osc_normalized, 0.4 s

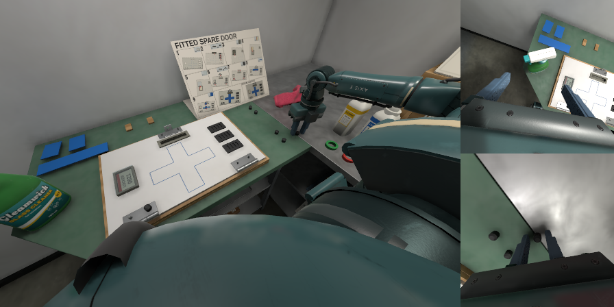R 357 -517 3, -1 0 -100, -32 -95 0, 31. L 396 302 309, 46 7 -88, 14 -99 -1, 105. Base. Head -31 49. Camera 96 -40 417, 56 -34 -76, -52 -86 0

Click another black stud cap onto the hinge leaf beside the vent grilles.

[0.000, 0.000, 0.000, 0.000, 0.000, 0.000, 1.00, 0.000, 0.000, 0.000, 0.000, 0.000, 0.000, -0.91, 0.000, 0.000, 0.000, 0.000, 0.000]
